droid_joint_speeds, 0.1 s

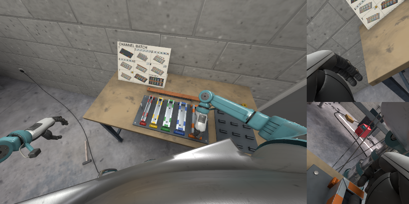R joints 14 51 -34 93 90 -102 -121, 234 -310 40, -15 10 -98, -80 58 18, 10, tips 17 29 107, 18 65 107, 7 43 73. L joints -17 51 11 118 52 -50 0, 401 380 136, 13 -3 -99, -96 26 -14, 50, tips 15 -15 125, 21 -79 126, 4 -79 125. Torso joints 399. Base. Head -15 55. Camera 110 -19 638, 55 -15 -82, -26 -97 0

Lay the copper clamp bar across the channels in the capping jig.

[0.01, 0.04, 0.03, 0.07, 0.05, -0.03, 0.05, 0.90, 0.000, 0.000, 0.000, 0.000, 0.000, 0.000, 0.000, 0.000, 0.000, 0.16, 0.02, -0.07, 0.13, -0.09, -0.19, 0.19, 0.50, 0.000, -0.021, 0.000, 0.005, 0.015, 0.000, 0.002, 0.017, 0.000, 0.000, 0.000, 0.000, 0.00, 0.00, 0.00]
